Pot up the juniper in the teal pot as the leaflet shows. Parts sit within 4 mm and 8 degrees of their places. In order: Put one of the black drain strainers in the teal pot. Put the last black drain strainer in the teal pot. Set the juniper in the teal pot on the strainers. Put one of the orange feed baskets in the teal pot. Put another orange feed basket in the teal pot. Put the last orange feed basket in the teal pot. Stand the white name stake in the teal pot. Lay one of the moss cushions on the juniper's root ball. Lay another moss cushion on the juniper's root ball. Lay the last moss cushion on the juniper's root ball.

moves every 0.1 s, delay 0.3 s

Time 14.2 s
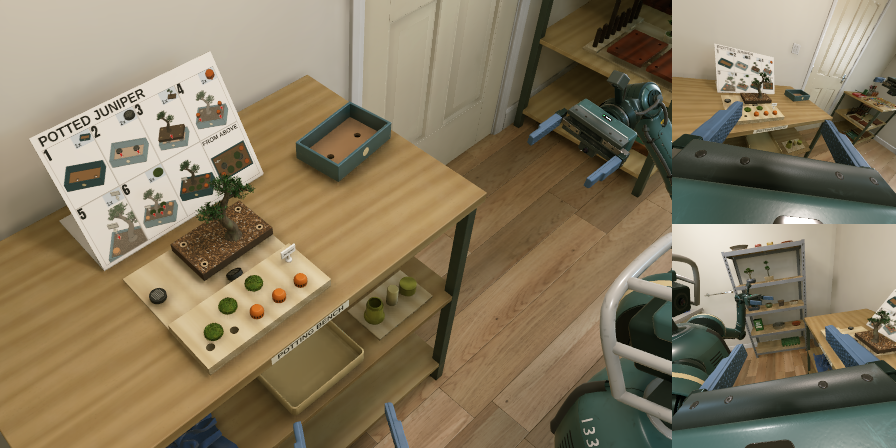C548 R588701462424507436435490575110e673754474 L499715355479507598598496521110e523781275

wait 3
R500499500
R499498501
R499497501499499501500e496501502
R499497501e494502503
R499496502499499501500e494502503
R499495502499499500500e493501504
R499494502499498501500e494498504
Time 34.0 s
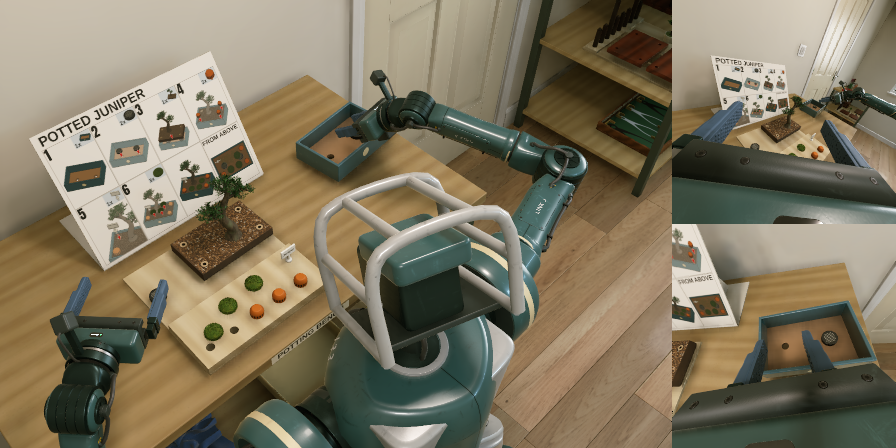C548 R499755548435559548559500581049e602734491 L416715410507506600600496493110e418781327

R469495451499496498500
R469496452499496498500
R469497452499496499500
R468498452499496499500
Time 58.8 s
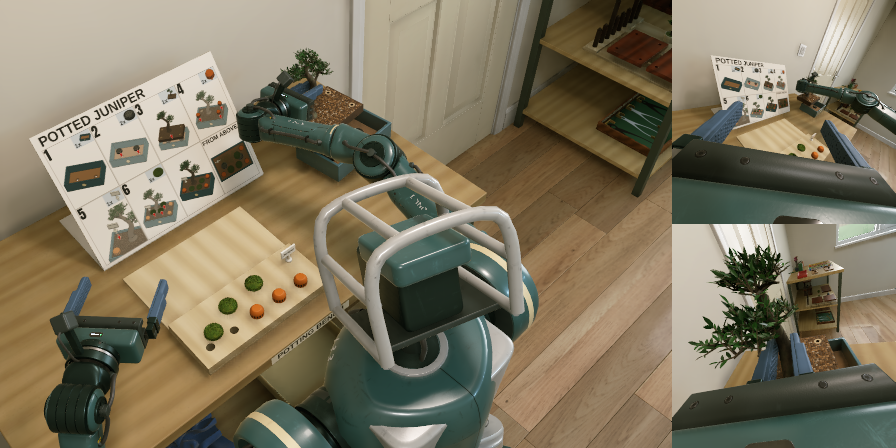C548 R485744572557517581582502442018e517725488 L416715410507507600600496493110e417781327

R528502497
R523502497499501501500
R517504498
R510506499
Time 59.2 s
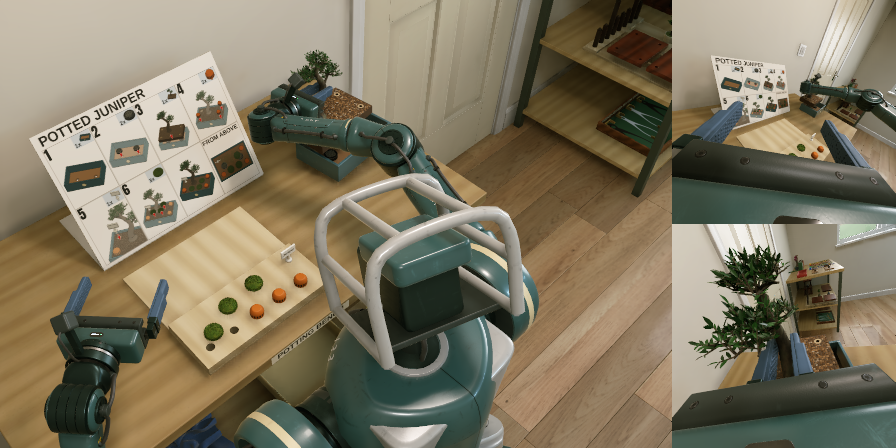C548 R493745571556519581582502443018e530720495 L416715410507507600600496493110e417781327

R504508499500500500500
R500506499
hold
hold
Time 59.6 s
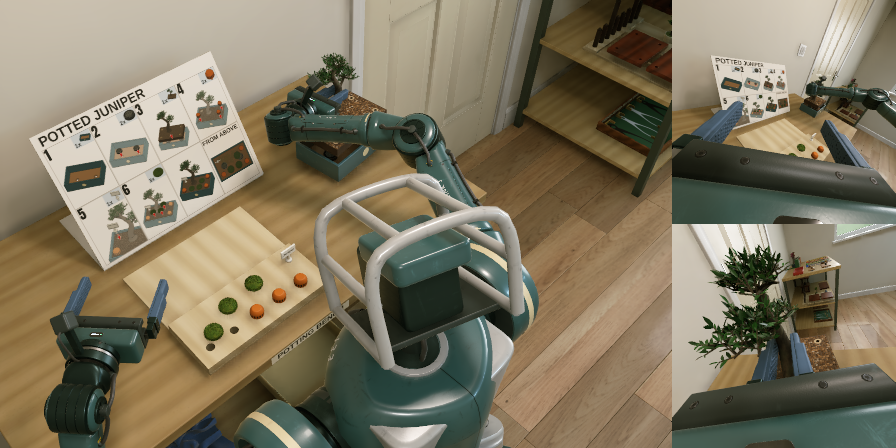C548 R499748571556520580582502443018e535720497 L416715410507507600600496493110e417781327

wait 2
R500502500
R500506500
R500508500
R500508499
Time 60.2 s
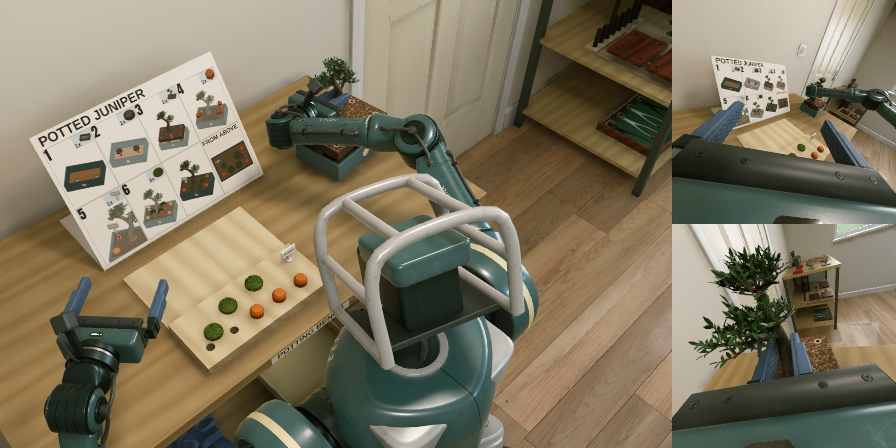C548 R499749571556520580582502443018e535721497 L416715410507507600600496493110e417781327

R500509499
R500511499
R500510500
R500509499
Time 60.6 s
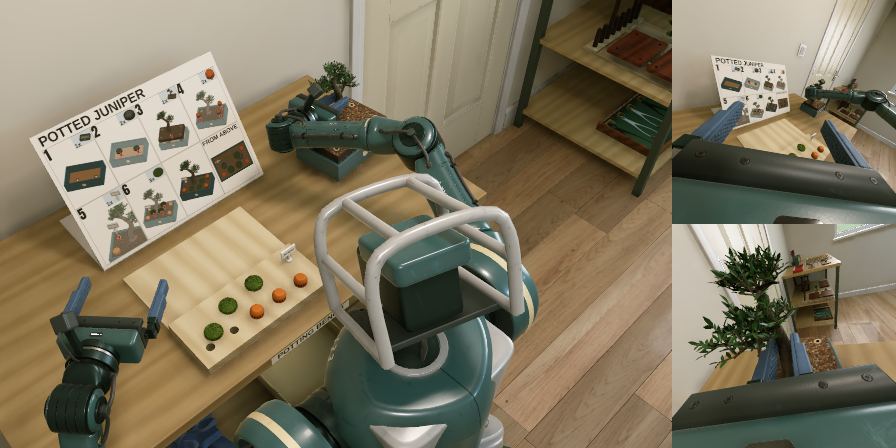C548 R499753571556520580582502443018e535723497 L416715410507507600600496493110e417781327

R500505499
hold
hold
hold
